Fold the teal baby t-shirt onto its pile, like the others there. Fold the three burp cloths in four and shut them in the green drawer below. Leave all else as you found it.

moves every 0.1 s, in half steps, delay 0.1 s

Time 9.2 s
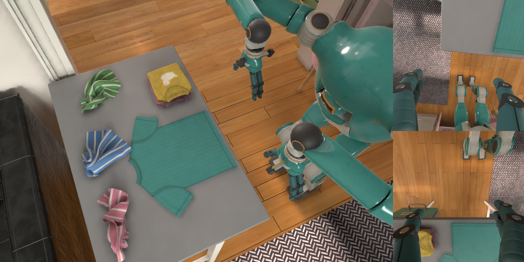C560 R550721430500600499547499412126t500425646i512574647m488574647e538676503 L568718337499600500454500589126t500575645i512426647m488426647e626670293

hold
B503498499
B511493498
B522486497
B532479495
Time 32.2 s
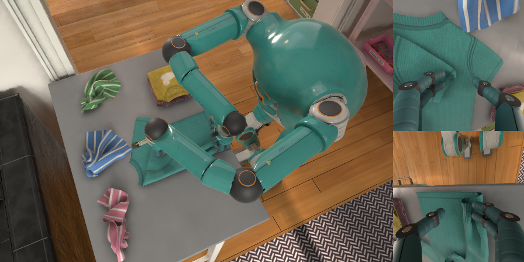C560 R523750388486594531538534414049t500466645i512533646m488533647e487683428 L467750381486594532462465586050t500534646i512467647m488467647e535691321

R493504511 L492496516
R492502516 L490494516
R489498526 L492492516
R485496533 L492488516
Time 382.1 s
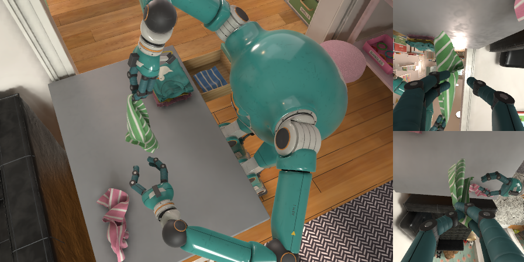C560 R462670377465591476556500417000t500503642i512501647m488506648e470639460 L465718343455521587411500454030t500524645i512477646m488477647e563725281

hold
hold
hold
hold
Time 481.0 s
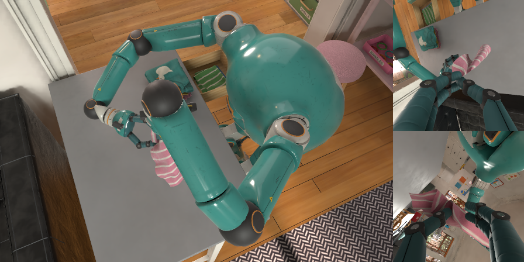C560 R471716369589499455529425560024t500479645i512520647m488520647e452707461 L479669351485593534517536408000t500504644i512498646m488497647e526661289

hold
hold
R501500498t500505500i500495500m500495500
R501500496
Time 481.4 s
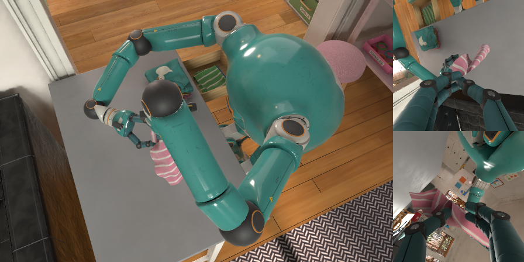C560 R471716369589499455529425560022t500480645i512519647m488519647e452707461 L479669351485593534517536408000t500504644i512498646m488497647e526661289

R503500495t500505500i500495500m500495500
R503502495t500505500i500495500m500495500
R503502497t500505500i500495500m500495500
R501502496t500505500i500495500m500495500
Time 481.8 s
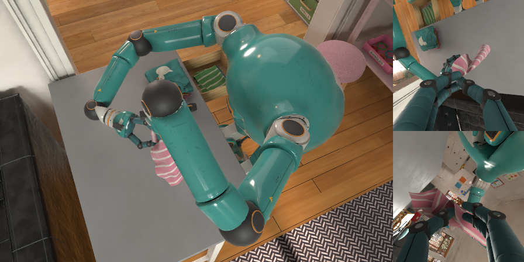C560 R471716368589499455529425560007t500488645i512512647m488512647e452707460 L479669351485593534517536408000t500504644i512498646m488497647e526661289

R501502496t500505500i500495500m500495500
R501502498t500505500i500495500m500495500
R500502500t500505500i500495500m500494500
Rt500505500i500494500m500494500
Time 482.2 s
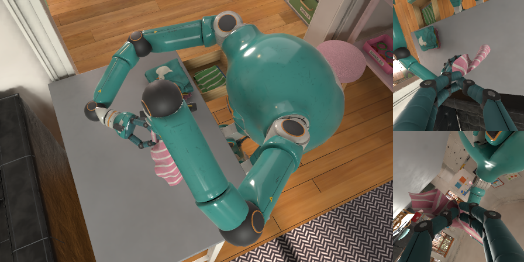C560 R472716367589499455529425560000t500493645i512507647m488507647e452707460 L479669351485593534517536408000t500504644i512498646m488497647e526661289

Rt500505500i500494500m500494500
Rt500506499i500494499m500494499
Rt500511495i500491496m500490496
Rt500521488i500483491m500482490
Rt500528483i500478488m500476487
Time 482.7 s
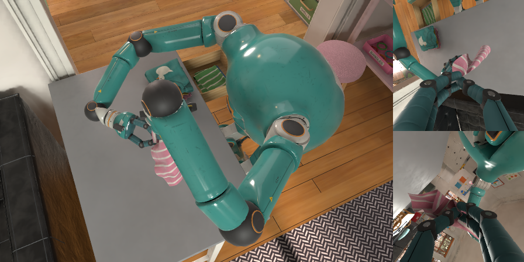C560 R472717367589499455529425560000t500495646i512503647m488504648e452707460 L479669351485593534517536408000t500504644i512498646m488497647e526661289

hold
Rt500526484
Rt500525484
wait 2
R499498502501500504500 L502502499498506501500
R498496506504498509500 L504504499497514503500
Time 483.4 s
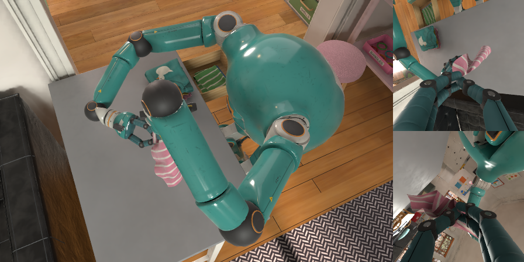C560 R472716367589500455530426560000t500496646i512503647m488504648e452707460 L479669351485593534516536408000t500504644i512498646m488497647e526661289

R499494510507498514500m500478488 L507506498495522505500
R500494515509498521500 L509508498493528504500
R499490518510498523500 L509512498490534506500
R499490518510498525500e496446515 L509514498488536505500e502496501
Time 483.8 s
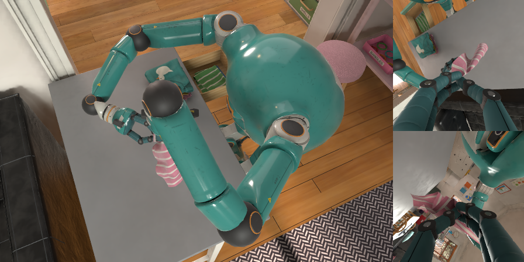C560 R472715370589515457539427556000t500496645i512503647m488504648e451700463 L481671351488594532496531405000t500504644i512497646m488497647e525662289

R500490516510498525500e498446516 L511512497488536505500e511488499
R502488517512498526500 L513512497490536508500e506492500
R502488517512498526500 L511514499490536508500e502500499
R500486516509498527500 L509514498490536506500e509492498
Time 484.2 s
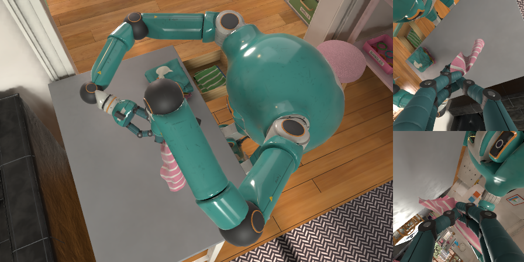C560 R472713374585535460552432551000t500497645i512503647m488504648e450689466 L483674350491596526469523408000t500504644i512497646m488497647e526661289

R502488517510498525500 L511512499490534506500
R504486518512498526500 L513514499490534508500
R504486518512496526500 L513516499490536508500e500500500
R504486518510496525500 L511516499490536506500e509492498
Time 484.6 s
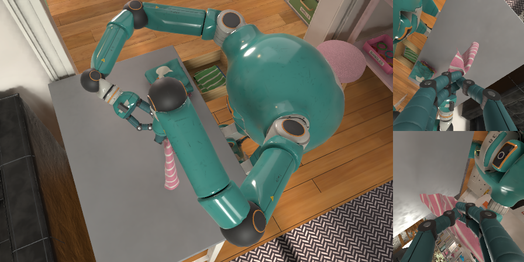C560 R472711378577553464564439547000t500497645i512503647m488503647e451679469 L485677350493597521445514417000t500504644i512497646m488497647e527661288

R504486518510498525500 L510514501490536506500e506492500
R504486518512498526500 L512514501490536506500e499498502
R504486518512498526500 L512516501491536504500
R504486518510498525500 L510516501493536502500
